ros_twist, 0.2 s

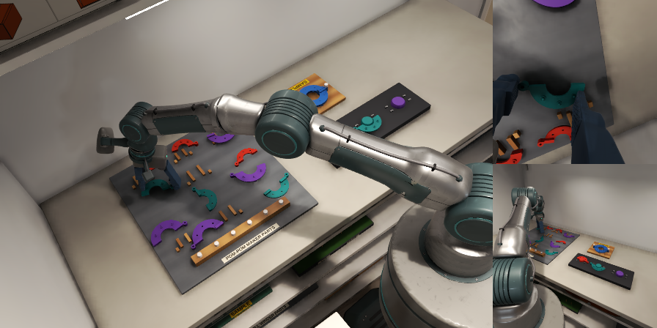R 702 452 40, 13 19 -97, 58 79 23, 78. Base. Camera -142 602 1074, 54 -31 -78, -60 -79 -11

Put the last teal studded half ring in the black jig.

twist: {linear: {x: -0.028, y: -0.065, z: 0.098}, angular: {x: 0.03, y: -0.01, z: 0.04}}
gripper: {position: 0.075}
cmd_vel: {linear: {x: 0.000, y: 0.000}, angular: {z: 0.00}}
